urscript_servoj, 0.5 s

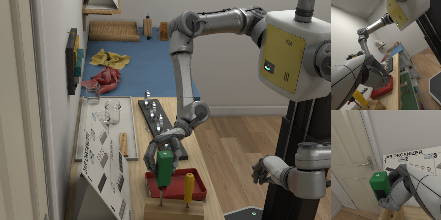R joints 101 10 -127 83 11 -48 -164, 711 221 209, 32 69 -65, 94 -33 11, 37, tips 14 22 134, 23 75 135, 5 76 136, -12 72 130. L joints 9 80 -16 105 144 -72 -87, 432 368 193, -3 -47 -88, 5 88 -47, 0, tips 19 -54 132, 24 -62 136, 6 -49 132, -11 -55 131. Torso joints 816. Camera 1207 1177 968, -41 -79 -46, -90 43 6
servoj([1.7541, 0.1782, -2.2177, 1.4518, 0.1999, -0.8340, -2.8623]) # right
rq_move(164) # right
set_thumb([0.014, 0.022, 0.134]) # right
set_index([0.023, 0.075, 0.135]) # right
set_middle([0.005, 0.076, 0.136]) # right
set_ring([-0.012, 0.072, 0.130]) # right
servoj([0.1557, 1.4038, -0.2828, 1.8387, 2.5127, -1.2620, -1.5212]) # left
rq_move(255) # left
set_thumb([0.019, -0.054, 0.132]) # left
set_index([0.024, -0.062, 0.136]) # left
set_middle([0.006, -0.049, 0.132]) # left
set_ring([-0.011, -0.055, 0.131]) # left
set_torso([0.816])

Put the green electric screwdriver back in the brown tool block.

servoj([1.6791, 0.1387, -2.2395, 1.3768, 0.1507, -0.8339, -2.8383]) # right
rq_move(201) # right
set_thumb([0.024, 0.053, 0.125]) # right
set_index([0.022, 0.057, 0.130]) # right
set_middle([0.005, 0.065, 0.132]) # right
set_ring([-0.012, 0.069, 0.129]) # right
servoj([0.1547, 1.4045, -0.2822, 1.8397, 2.5132, -1.2613, -1.5218]) # left
set_thumb([0.021, -0.075, 0.120]) # left
set_index([0.021, -0.042, 0.128]) # left
set_middle([0.006, -0.047, 0.131]) # left
